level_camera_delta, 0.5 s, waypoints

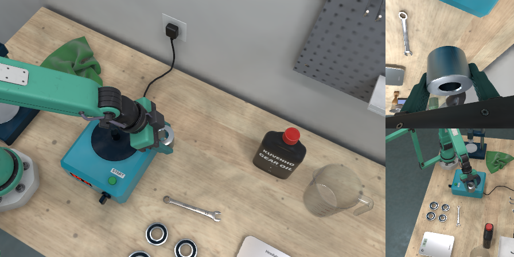R -37 809 371, 50 86 6, -12 0 99, 58. Camera 1017, 3 90 44, 100 -4 0

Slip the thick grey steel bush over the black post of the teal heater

R362505547500479501490
